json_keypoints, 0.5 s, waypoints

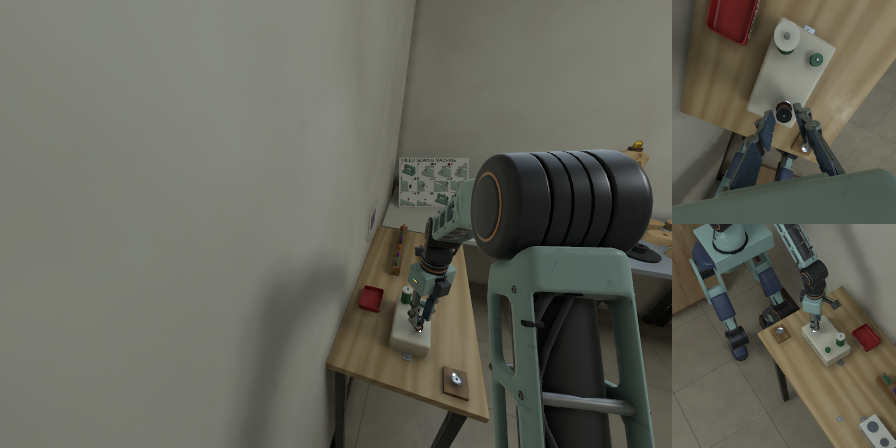R 526 91 119, 1 0 -100, 65 -76 0, 35. Camera 5 164 703, 81 28 -52, 32 -95 0
{"arm": {"points": [525.0, 90.4, 238.6, 508.3, 111.6, 118.5, 544.0, 69.8, 118.7]}}

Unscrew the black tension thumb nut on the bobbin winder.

{"arm": {"points": [525.0, 90.5, 238.5, 514.1, 104.3, 118.5, 538.0, 77.4, 118.6]}}
